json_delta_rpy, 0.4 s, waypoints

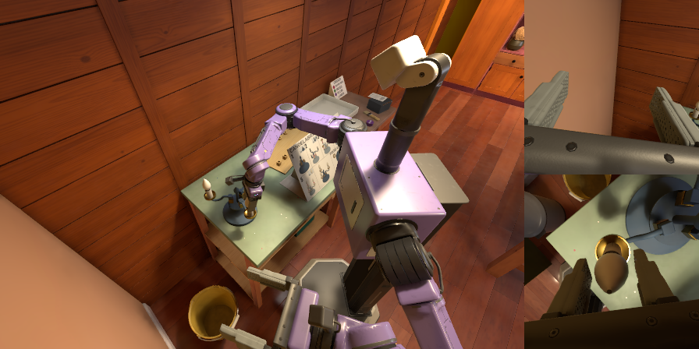R 467 -100 212, 19 4 -98, 33 -94 3, 50. L 433 364 546, 94 -34 -7, -35 -93 -13, 94. Base. Camera 380 496 1001, 3 -69 -72, -100 -1 -4

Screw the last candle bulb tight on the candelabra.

{"right": {"position": {"x": 0.0, "y": 0.3, "z": 1.9}, "rotation": {"roll": -3.5, "pitch": 9.8, "yaw": 6.4}}, "left": {"position": {"x": 0.0, "y": -0.2, "z": 0.2}}}
